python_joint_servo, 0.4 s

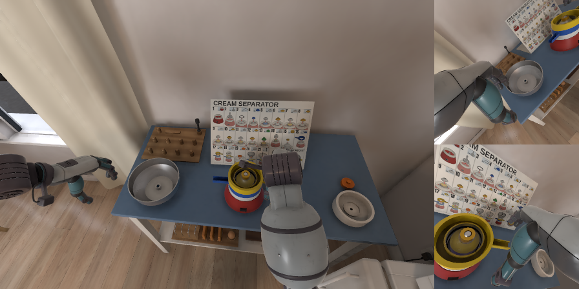R joints 11 19 13 129 4 -95 27, 520 -421 164, 1 -1 -100, 84 -54 1, 119, tips 21 -24 146, 30 139 148, 6 140 149. L joints 81 67 -88 134 44 -55 48, 520 169 221, 0 0 -100, -87 50 0, 76, tips 21 -9 153, 34 -106 154, 9 -106 154. Torso joints 539. Base. Camera 147 -222 810, 65 -1 -76, -8 -99 -6
right.servo_j([0.184, 0.335, 0.230, 2.249, 0.064, -1.663, 0.475])
right.gripper.move(0.119)
right.move_thumb(0.021, -0.024, 0.146)
right.move_index(0.030, 0.139, 0.148)
right.move_middle(0.006, 0.140, 0.149)
left.servo_j([1.419, 1.165, -1.535, 2.333, 0.765, -0.965, 0.842])
left.gripper.move(0.076)
left.move_thumb(0.021, -0.009, 0.153)
left.move_index(0.034, -0.106, 0.154)
left.move_middle(0.009, -0.106, 0.154)
torso.move(0.539)
base.move(0.000, 0.000, 0.000)

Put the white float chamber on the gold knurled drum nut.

right.servo_j([0.088, 0.385, 0.411, 2.182, 0.201, -1.543, 0.400])
right.move_thumb(0.022, -0.024, 0.146)
right.move_index(0.030, 0.140, 0.147)
right.move_middle(0.006, 0.139, 0.149)
left.servo_j([1.419, 1.165, -1.535, 2.333, 0.765, -0.966, 0.842])
left.gripper.move(0.077)
